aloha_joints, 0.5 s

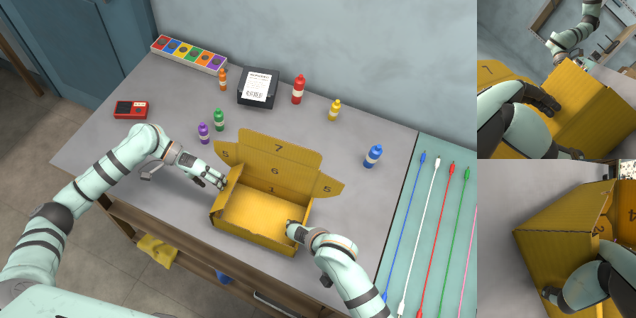R joints 41 42 -40 108 70 -67 -31, 514 -102 24, 56 -7 -82, -2 99 -10, 4, tips 13 33 102, 17 49 104, 3 50 104. L joints 37 44 -19 89 134 -83 -43, 496 154 93, 5 -50 -86, -5 86 -50, 55, tips 12 -6 104, 18 -73 105, 4 -74 105. Torso joints 234. Base. Camera 167 -96 903, 46 24 -86, 44 -90 -1
[0.645, 0.769, -0.324, 1.559, 2.341, -1.449, -0.745, 0.68, 0.012, -0.006, 0.104, 0.018, -0.073, 0.105, 0.004, -0.074, 0.105, 0.722, 0.739, -0.705, 1.880, 1.218, -1.166, -0.543, 0.05, 0.013, 0.033, 0.102, 0.017, 0.049, 0.104, 0.003, 0.050, 0.104, 0.234, 0.000, 0.000, 0.000]

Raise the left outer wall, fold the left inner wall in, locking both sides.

[0.645, 0.636, -0.350, 1.517, 2.274, -1.376, -0.806, 0.69, 0.013, -0.005, 0.104, 0.017, -0.074, 0.105, 0.004, -0.074, 0.105, 0.718, 0.736, -0.706, 1.870, 1.215, -1.155, -0.555, 0.00, 0.018, 0.053, 0.093, 0.017, 0.039, 0.100, 0.004, 0.045, 0.102, 0.233, 0.000, 0.000, 0.000]
